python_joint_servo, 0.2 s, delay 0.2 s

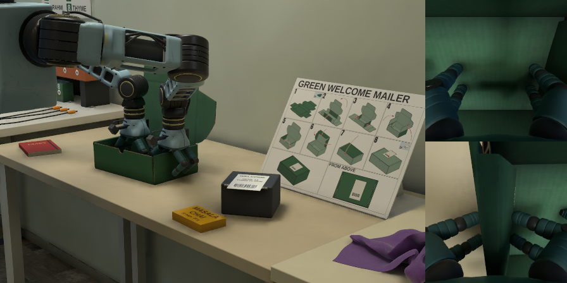R joints 81 25 -110 86 84 -64 -31, 471 -81 11, 0 4 -100, -9 100 4, 35, tips 19 -24 110, 19 26 111, -19 26 110, -19 -25 110. L joints 83 24 -112 88 84 -65 -18, 462 80 15, 0 0 -100, -9 100 0, 95, tips 19 55 131, 19 -56 131, -19 -56 131, -19 57 131. Torso joints 720. Base. Camera -624 -1462 524, 65 72 -23, 74 -67 -1
right.servo_j([1.413, 0.429, -1.918, 1.500, 1.462, -1.120, -0.544])
right.gripper.move(0.035)
right.move_thumb(0.019, -0.024, 0.110)
right.move_index(0.019, 0.026, 0.111)
right.move_middle(-0.019, 0.026, 0.110)
right.move_ring(-0.019, -0.025, 0.110)
left.servo_j([1.450, 0.412, -1.954, 1.539, 1.462, -1.137, -0.308])
left.gripper.move(0.095)
left.move_thumb(0.019, 0.055, 0.131)
left.move_index(0.019, -0.056, 0.131)
left.move_middle(-0.019, -0.056, 0.131)
left.move_ring(-0.019, 0.057, 0.131)
torso.move(0.720)
base.move(0.000, 0.000, 0.000)

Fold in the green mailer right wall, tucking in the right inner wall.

right.servo_j([1.412, 0.429, -1.918, 1.496, 1.463, -1.120, -0.548])
right.gripper.move(0.028)
right.move_thumb(0.019, -0.017, 0.109)
right.move_index(0.019, 0.027, 0.110)
right.move_middle(-0.019, 0.027, 0.110)
right.move_ring(-0.019, -0.017, 0.110)
left.servo_j([1.439, 0.404, -1.962, 1.527, 1.453, -1.130, -0.303])
left.gripper.move(0.098)
left.move_thumb(0.019, 0.056, 0.132)
left.move_index(0.019, -0.058, 0.131)
left.move_middle(-0.019, -0.054, 0.131)
left.move_ring(-0.019, 0.055, 0.131)
